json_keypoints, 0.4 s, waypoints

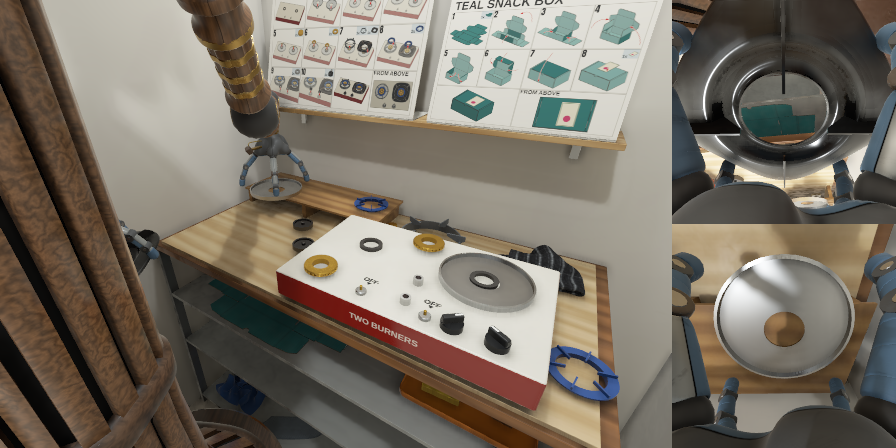R 790 -95 910, 0 1 -100, 95 31 0, 195, tips 0 -120 173, 119 0 173, 0 119 173, -119 0 173. L 220 166 906, 14 -10 -98, -17 98 -13, 195, tips 0 126 167, 127 0 167, 0 -127 167, -127 0 167. Base. Camera -374 -473 1362, 88 11 -47, 12 -99 -1
{"right": {"points": [789.8, -95.8, 1030.4, 687.4, -128.5, 910.2, 892.1, -61.5, 910.6], "thumb": [0.0, -119.6, 173.0], "index": [119.5, 0.2, 172.8], "middle": [0.4, 119.3, 172.9], "ring": [-119.0, -0.5, 173.1]}, "left": {"points": [202.6, 178.3, 1024.3, 201.3, 271.4, 892.6, 237.9, 60.8, 919.6], "thumb": [0.0, 126.4, 167.2], "index": [126.6, 0.2, 167.4], "middle": [0.0, -126.8, 167.5], "ring": [-126.9, 0.3, 167.4]}, "base": [0.0, 0.0, 0.000]}

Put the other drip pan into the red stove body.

{"right": {"points": [792.5, -96.9, 1011.1, 690.3, -129.5, 890.7, 895.0, -62.6, 891.5], "thumb": [0.0, -119.7, 172.9], "index": [119.9, 0.2, 172.7], "middle": [0.4, 119.5, 173.2], "ring": [-119.4, -0.5, 173.0]}, "left": {"points": [202.6, 178.4, 1025.3, 201.2, 271.4, 893.5, 237.8, 60.8, 920.7], "thumb": [-6.0, 84.4, 178.2], "index": [59.7, -0.7, 180.4], "middle": [1.0, -60.8, 179.5], "ring": [-64.8, -0.7, 179.5]}, "base": [0.1, 0.0, 0.000]}
